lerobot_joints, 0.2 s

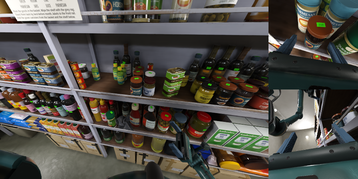R joints -1 24 -24 86 -14 81 -122, 357 -116 1046, 12 65 75, 99 -17 -1, 100. L joints 137 30 -80 82 80 -99 -126, 502 168 1537, 81 8 -58, 11 -99 1, 89. Torso joints 493. Base. Head 10 35. Camera 116 15 1438, 81 14 -57, 17 -98 0
{"right_j1.pos": -1.3, "right_j2.pos": 23.8, "right_j3.pos": -23.7, "right_j4.pos": 86.4, "right_j5.pos": -13.5, "right_j6.pos": 81.2, "right_j7.pos": -121.7, "right_grip.pos": 91, "left_j1.pos": 137.5, "left_j2.pos": 30.4, "left_j3.pos": -80.0, "left_j4.pos": 81.8, "left_j5.pos": 79.9, "left_j6.pos": -99.1, "left_j7.pos": -125.8, "left_grip.pos": 81, "t1.pos": 493.3, "forward.pos": 0.0, "left.pos": 0.0, "turn_left.pos": 0.0, "pan.pos": 10.0, "tilt.pos": 35.0}

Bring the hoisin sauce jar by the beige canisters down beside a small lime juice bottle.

{"right_j1.pos": -1.3, "right_j2.pos": 23.8, "right_j3.pos": -23.7, "right_j4.pos": 86.3, "right_j5.pos": -13.5, "right_j6.pos": 81.3, "right_j7.pos": -121.6, "right_grip.pos": 91, "left_j1.pos": 137.2, "left_j2.pos": 29.2, "left_j3.pos": -80.2, "left_j4.pos": 79.6, "left_j5.pos": 79.3, "left_j6.pos": -98.4, "left_j7.pos": -126.8, "left_grip.pos": 81, "t1.pos": 493.4, "forward.pos": 0.0, "left.pos": -0.2, "turn_left.pos": 0.0, "pan.pos": 10.0, "tilt.pos": 35.1}
